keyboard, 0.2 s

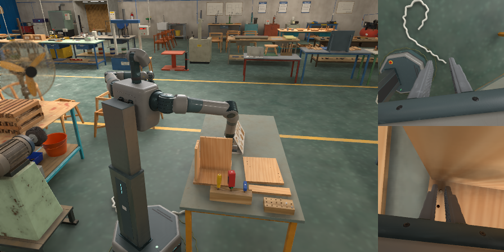R 290 1185 1714, -6 94 -35, -99 0 16, 16. L -354 867 2295, 0 100 0, 63 0 78, 36. Base. Camera 1220, -1 44 90, 100 1 0

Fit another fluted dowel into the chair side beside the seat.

R> d1 x1 L> d1
